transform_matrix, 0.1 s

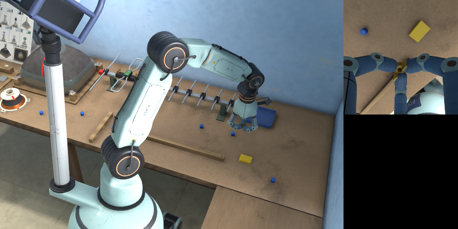R 346 -317 859, 0 -1 -100, -99 -12 0, 9, tips 0 -14 132, 10 7 132, -10 6 132. Base. Camera -751 -471 1915, 68 28 -68, 38 -92 0
matrix: 0.121 -0.993 0.005 0.346 -0.993 -0.121 -0.009 -0.317 0.009 -0.004 -1.000 0.859; gripper: 0.009; thumb: 0.000 -0.014 0.132; index: 0.010 0.007 0.132; middle: -0.010 0.006 0.132
base: 0.000 0.000 0.000

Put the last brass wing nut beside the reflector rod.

matrix: 0.238 -0.971 0.002 0.362 -0.971 -0.238 0.000 -0.258 0.001 -0.002 -1.000 0.859; gripper: 0.000; thumb: 0.000 -0.008 0.129; index: 0.005 0.002 0.128; middle: -0.004 0.002 0.127
